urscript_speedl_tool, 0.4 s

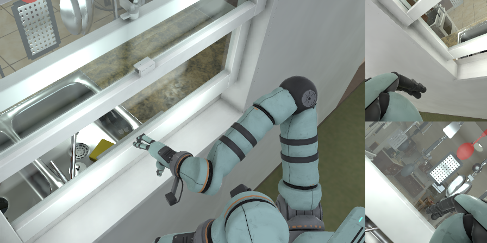R -37 854 554, -36 87 35, -62 -50 61, 81, tips 13 -10 103, 18 89 104, 3 90 105. L 24 647 217, 0 100 0, 100 0 1, 81, tips 13 10 103, 18 -89 104, 3 -89 105. Camera 2188, 5 78 62, 100 -6 0

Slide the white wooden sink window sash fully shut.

speedl(in_tool([0.001, 0.022, 0.027, -0.02, -0.02, -0.01]), a=5) # right
rq_move(0) # right
set_thumb([0.000, 0.000, 0.000]) # right
set_index([0.000, 0.000, 0.000]) # right
set_middle([0.000, 0.000, 0.000]) # right
speedl(in_tool([-0.001, 0.001, 0.000, 0.00, 0.00, 0.00]), a=5) # left
rq_move(0) # left
set_thumb([0.000, 0.000, 0.000]) # left
set_index([0.000, 0.000, 0.000]) # left
set_middle([0.000, 0.000, 0.000]) # left
